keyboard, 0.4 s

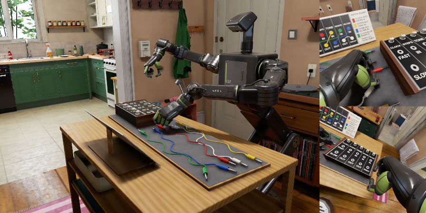R -43 251 1522, 11 98 -19, -87 1 -49, 13, tips 17 27 106, 17 67 108, 7 44 74, -10 40 66, -21 39 60. L -2 410 1172, -28 87 41, 86 3 52, 13, tips 17 -27 106, 18 -67 107, 6 -44 74, -10 -40 66, -21 -39 59. Base. Camera 450, -1 27 96, 100 3 0

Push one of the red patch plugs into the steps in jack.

R> s1 L> a2 f20 w9
